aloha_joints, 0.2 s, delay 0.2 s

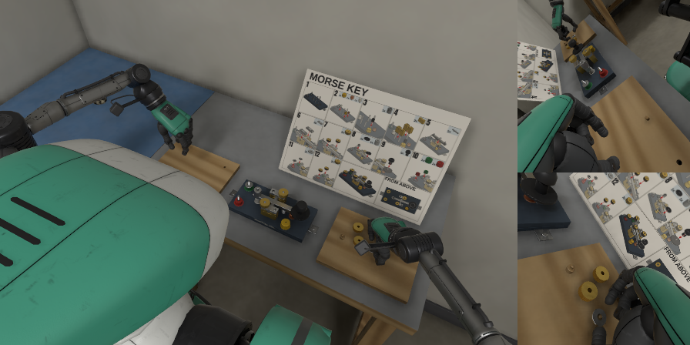R joints 87 76 -102 110 75 -35 9, 485 -281 25, 0 0 -100, 87 49 0, 18, tips 17 24 107, 17 70 107, 6 43 74, -10 40 66, -21 39 59. L joints 86 61 -87 76 123 -79 -83, 502 300 93, 0 0 -100, 6 100 0, 15, tips 15 -25 124, 15 -68 126, 6 -43 74, -10 -40 66, -21 -39 59. Torso joints 284. Base. Camera -45 -220 849, 58 28 -77, 44 -90 1
[1.500, 1.061, -1.512, 1.332, 2.155, -1.374, -1.456, 0.16, 0.015, -0.025, 0.124, 0.015, -0.068, 0.126, 0.006, -0.043, 0.074, -0.010, -0.040, 0.066, -0.021, -0.039, 0.059, 1.518, 1.334, -1.782, 1.914, 1.317, -0.619, 0.157, 0.18, 0.017, 0.024, 0.107, 0.017, 0.070, 0.107, 0.006, 0.043, 0.074, -0.010, 0.040, 0.066, -0.021, 0.039, 0.059, 0.284, 0.000, 0.000, 0.000]

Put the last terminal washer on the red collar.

[1.500, 1.061, -1.512, 1.332, 2.155, -1.374, -1.456, 0.16, 0.015, -0.025, 0.124, 0.015, -0.068, 0.126, 0.006, -0.043, 0.074, -0.010, -0.040, 0.065, -0.021, -0.039, 0.059, 1.506, 1.325, -1.786, 1.907, 1.304, -0.606, 0.166, 0.19, 0.017, 0.024, 0.107, 0.017, 0.070, 0.107, 0.006, 0.044, 0.073, -0.010, 0.040, 0.065, -0.021, 0.039, 0.059, 0.284, 0.000, 0.000, 0.000]
